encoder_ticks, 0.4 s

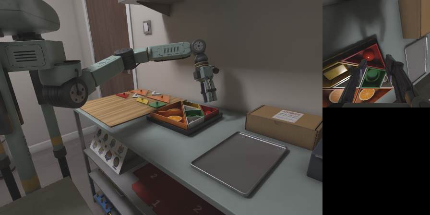R joints -55 103 89 76 59 83 -28, 817 79 101, 6 -36 -93, 11 -92 37, 48. Torso joints 619. Base. Camera 417 -712 369, 20 92 -33, 97 -23 -6
1424,3219,3064,2909,2720,2992,1731,48,619,0,0,2048

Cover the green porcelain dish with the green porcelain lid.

1479,3219,3063,2918,2719,2981,1711,48,619,-1,3,2086
